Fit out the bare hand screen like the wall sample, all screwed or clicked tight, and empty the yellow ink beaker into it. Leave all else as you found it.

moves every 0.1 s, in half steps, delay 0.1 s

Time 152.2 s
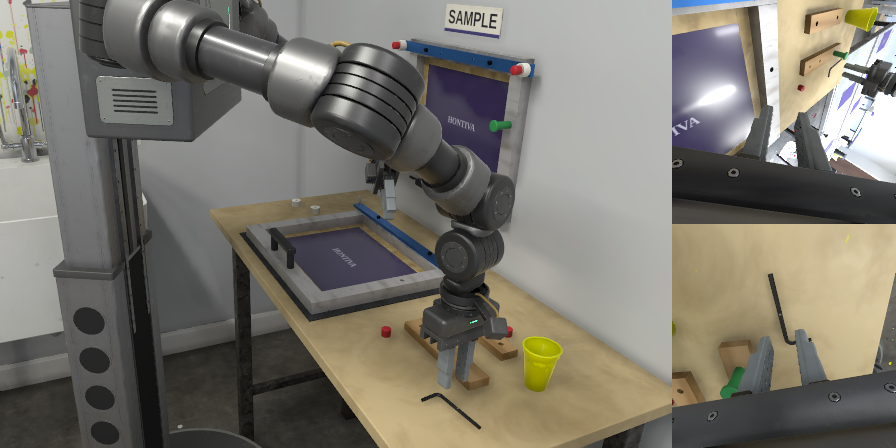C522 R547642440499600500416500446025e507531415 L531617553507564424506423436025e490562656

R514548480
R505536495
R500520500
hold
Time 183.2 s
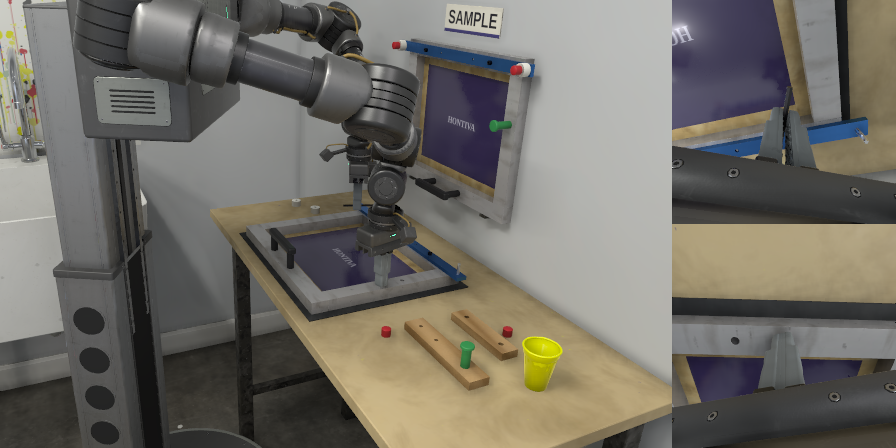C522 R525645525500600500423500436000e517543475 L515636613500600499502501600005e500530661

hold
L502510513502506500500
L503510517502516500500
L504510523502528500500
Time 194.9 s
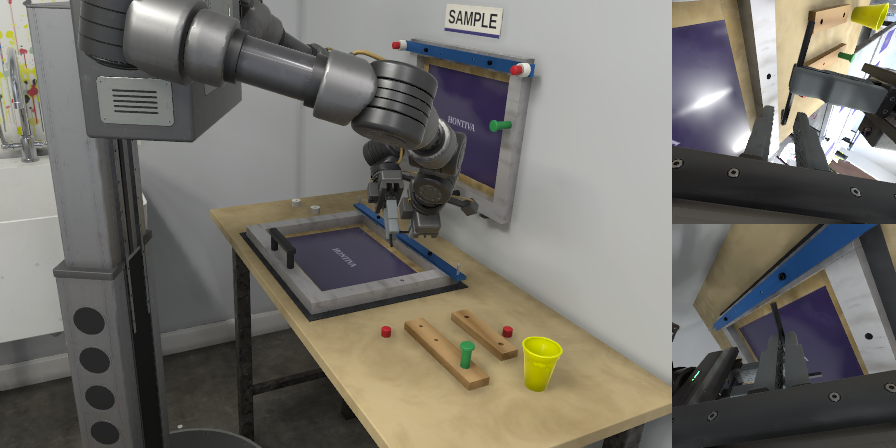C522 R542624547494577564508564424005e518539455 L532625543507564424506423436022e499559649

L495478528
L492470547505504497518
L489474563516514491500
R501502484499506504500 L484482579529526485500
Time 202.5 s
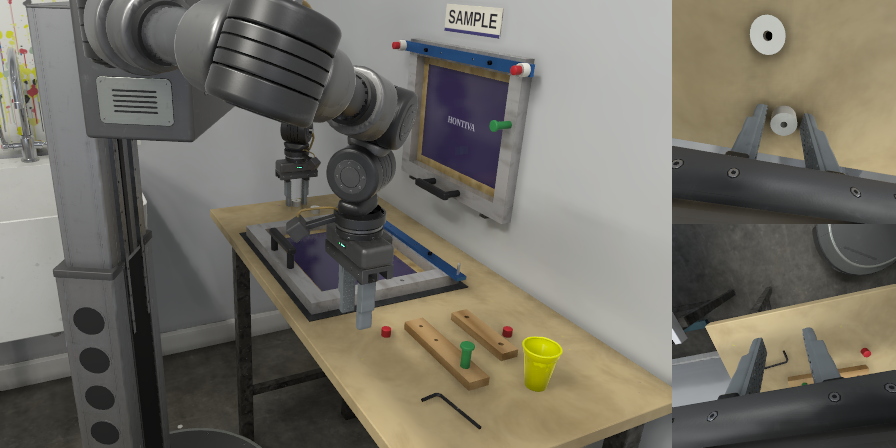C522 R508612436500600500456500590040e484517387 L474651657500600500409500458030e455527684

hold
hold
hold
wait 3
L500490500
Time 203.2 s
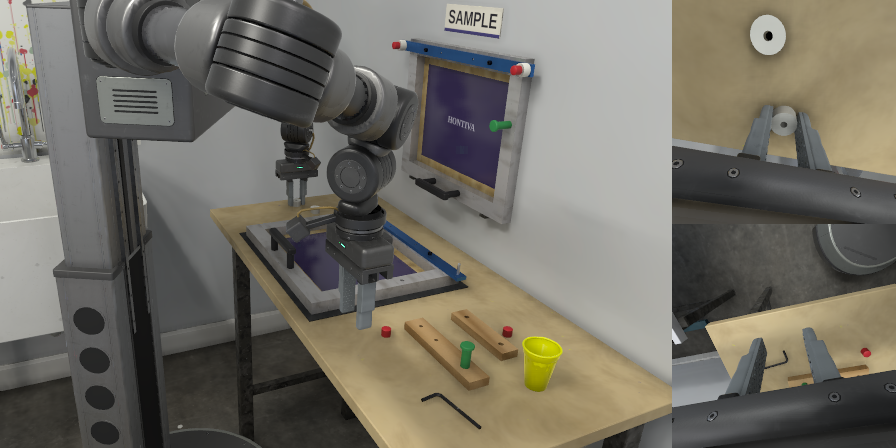C522 R508612436500600500456500590040e484517387 L474651657500600500409500458025e455527684

L502478498
L522466490
L544458479
L568458469
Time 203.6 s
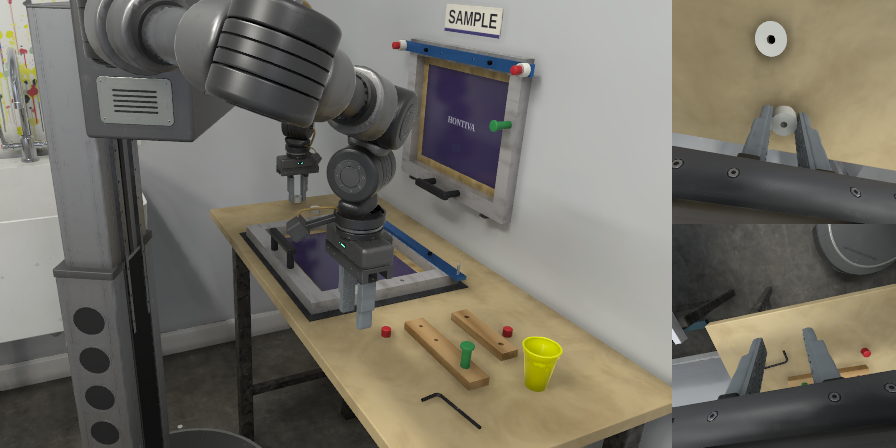C522 R508612436500600500456500590040e484517387 L476647657500600500409500458025e453526685

L582464461
L588470458
L588472458
L586472460
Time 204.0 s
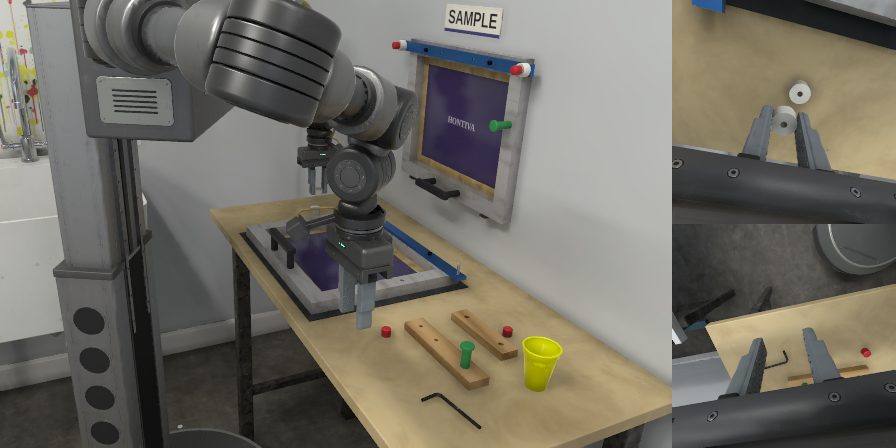C522 R508612436500600500456500590040e484517387 L492639649500600500409500458025e462526683

L586472458
L582474461
L573476466
L557482473
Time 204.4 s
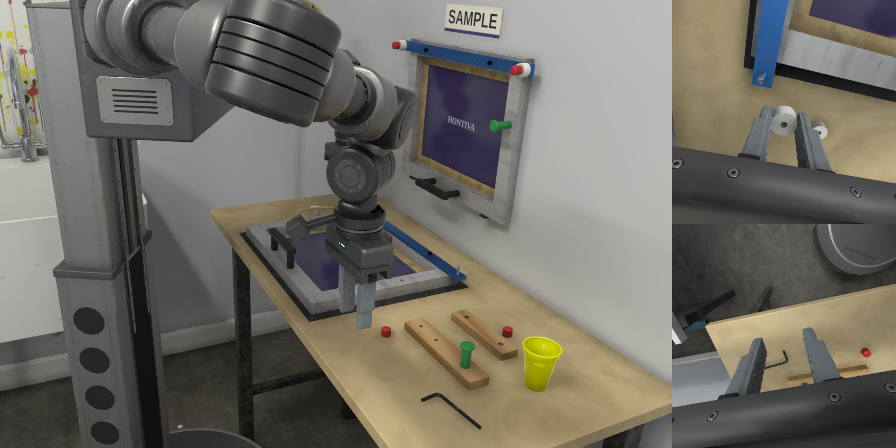C522 R508612436500600500456500590040e484517387 L510633640500600500409499458025e477528677

L538488482
L518494491
hold
hold
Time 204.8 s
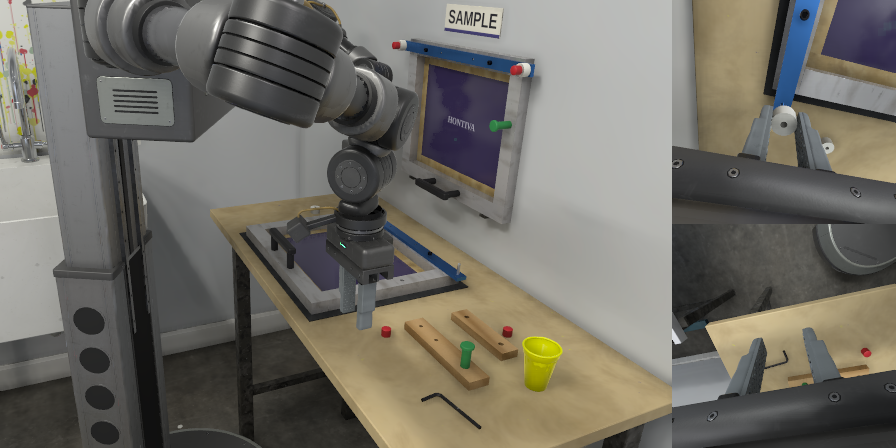C522 R508612436500600500456500590040e484517387 L520630636500600500409499458025e484528673

hold
hold
hold
L497514506
L494526511
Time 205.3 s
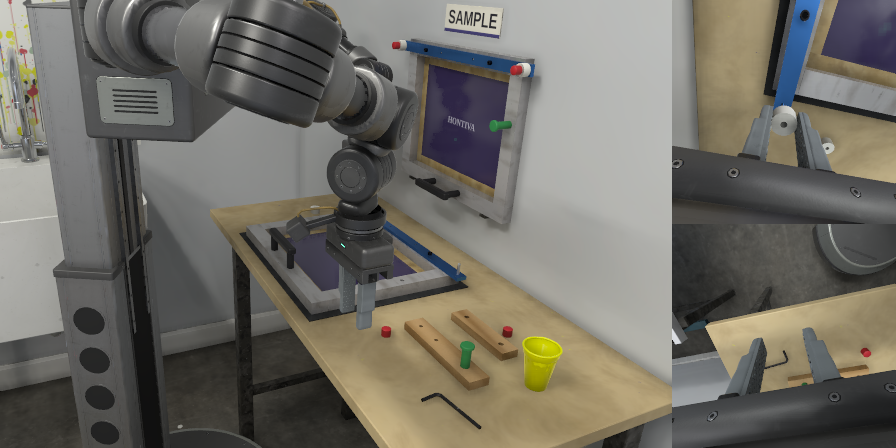C522 R508612436500600500456500590040e484517387 L519630636500600500409500458025e484528673

L494524509
L497516506
L500514502
L500512500
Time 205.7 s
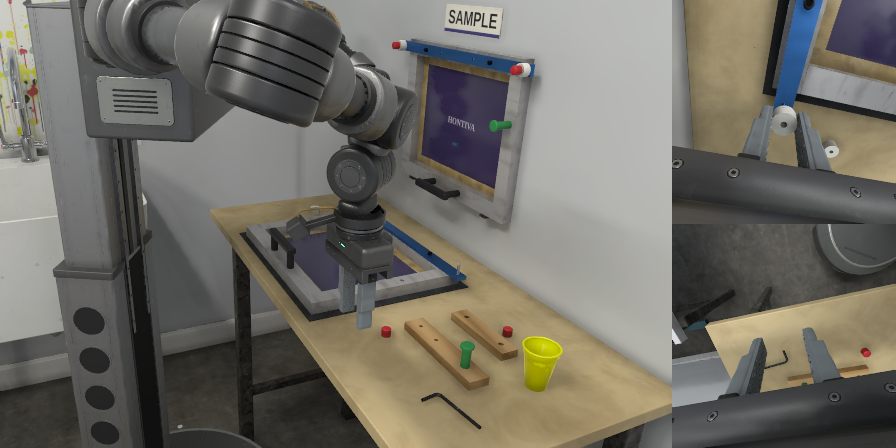C522 R508612436500600500456500590040e484517387 L518635638500600500409499458025e484530673

hold
hold
hold
L500512500
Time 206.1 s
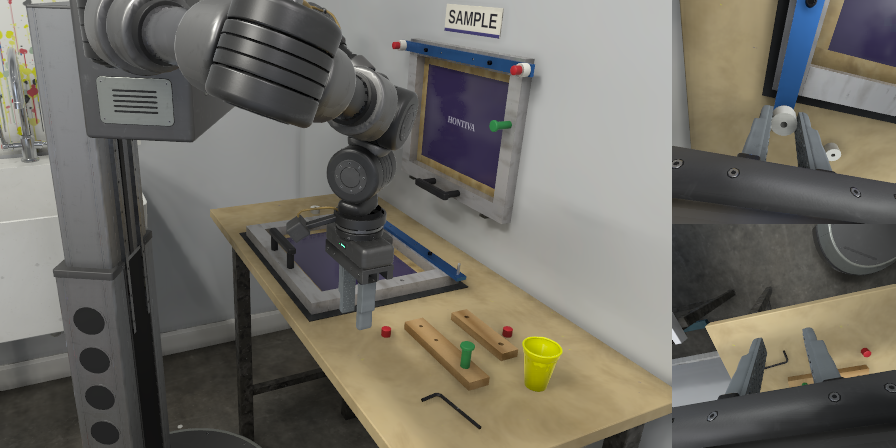C522 R508612436500600500456500590040e484517387 L519636638500600500409500458025e484530673

L500524498
L500528498
L500524500500500500512
L500514500
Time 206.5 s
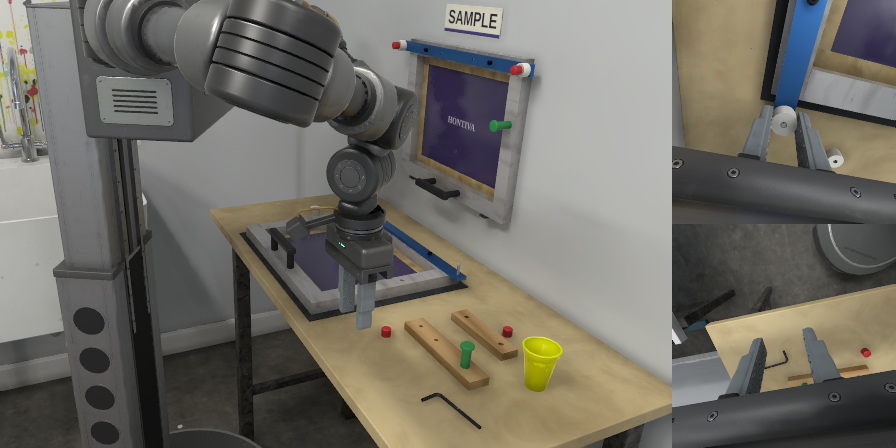C522 R508612436500600500456500590040e484517387 L519640637500600500409499458025e485533672

hold
hold
hold
hold
L500486500
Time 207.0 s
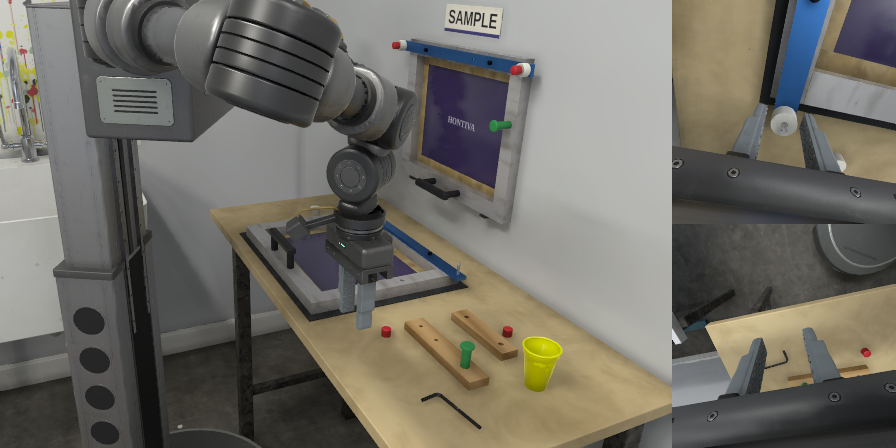C522 R508612436500600500456500590040e484517387 L519642637500600500409499458037e485534671

L496472501500500500509
L473458505
L441454512
L413468520
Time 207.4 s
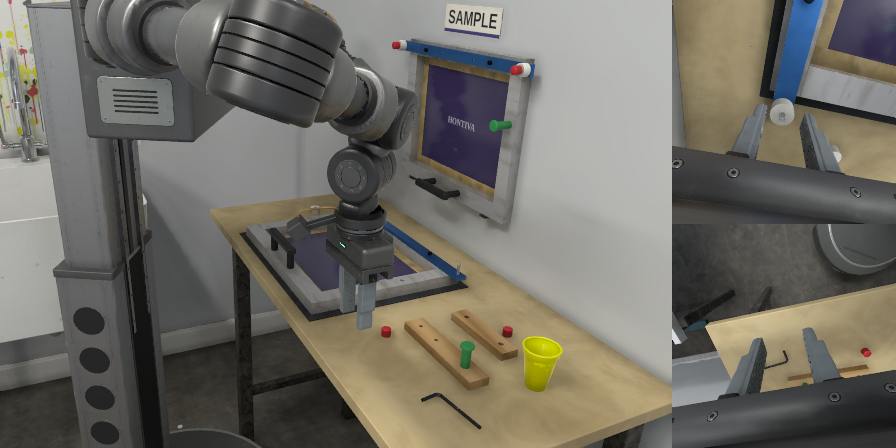C522 R508612436500600500456500590040e484517387 L516637638499600500409499458043e482531674

L397490523
L397514523
R500500500 L409532519
L443540513
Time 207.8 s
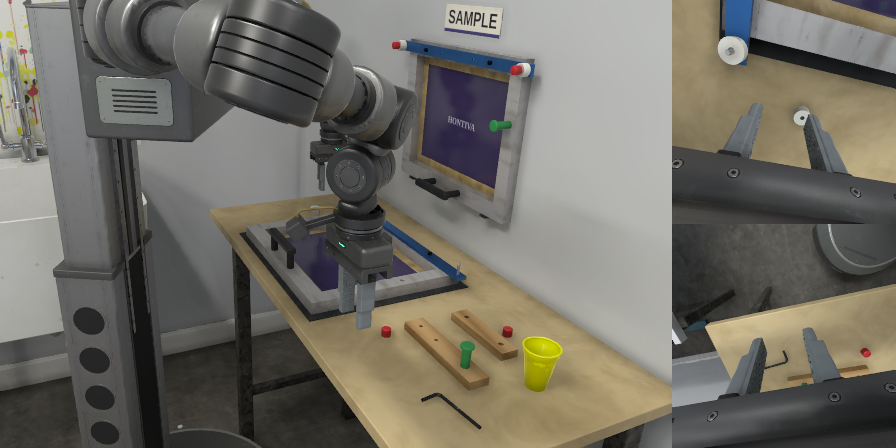C522 R507612436500600500456500590040e484517387 L496634643500600500409500458046e466527681

L473538505
L492524501
hold
hold
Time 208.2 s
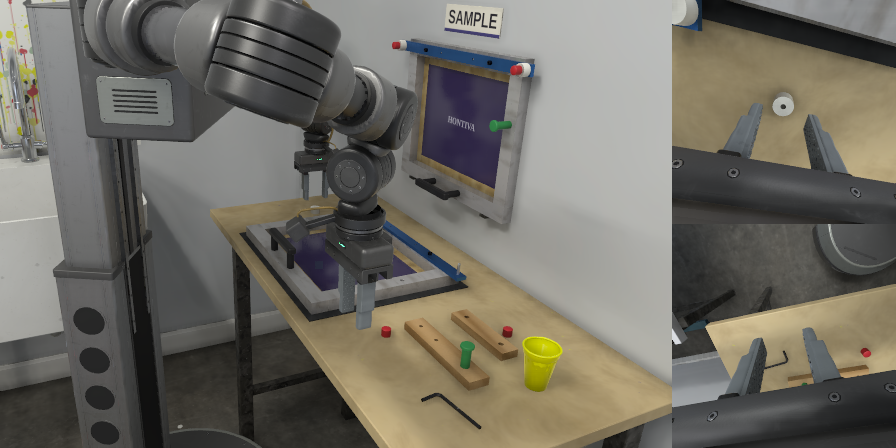C522 R508612436500600500456500590040e484517387 L488641644499600500409499458046e463529682

hold
L500500500
L500504500
L500524500
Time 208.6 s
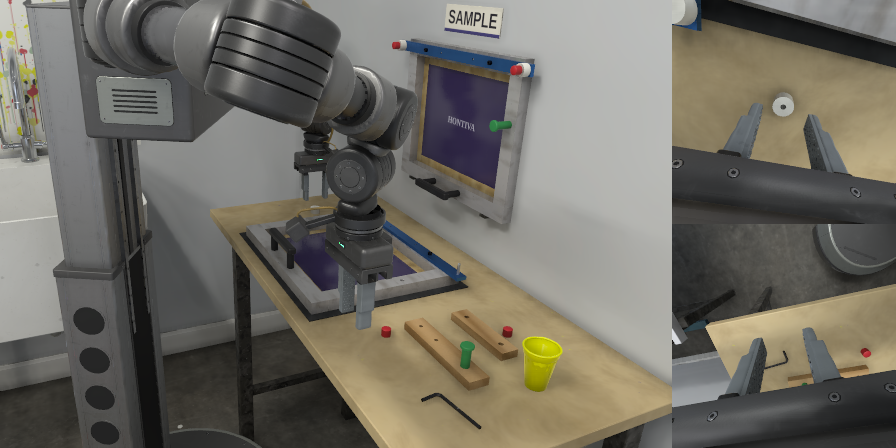C522 R508612436500600500456500590040e484517387 L488641644500600500409499458046e463529682

L500542500
L502544500e524518490
L502534500
L502518500500498498500
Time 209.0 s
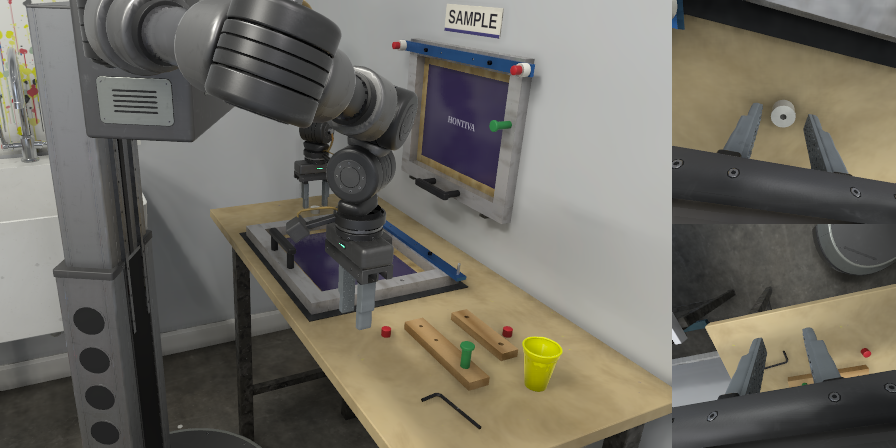C522 R508612436500600500456500590040e484517387 L488649644499600500409499458046e466533681

L498506500
hold
L498498500500500500460
L500500500500500500460
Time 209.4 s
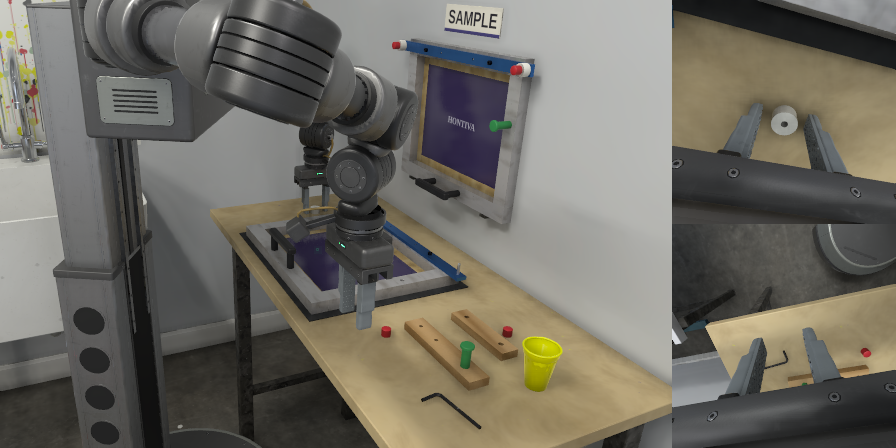C522 R508612436500600500456500590040e484517387 L488651644500600500409500458046e467534680

L500500500500500500460
L500500500500502500467
hold
L500500500500500500500
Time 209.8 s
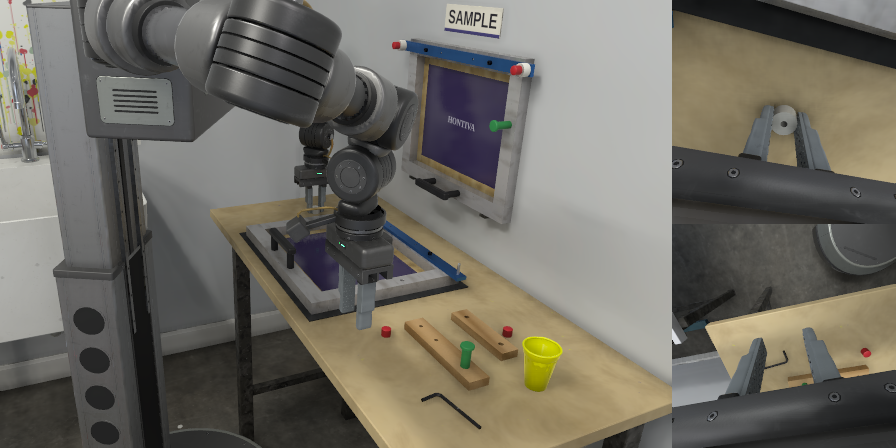C522 R508612436500600500456500590040e484517387 L488651644500600500409500458024e467534680

hold
hold
L500490500
L503478494
L515466474500504500500
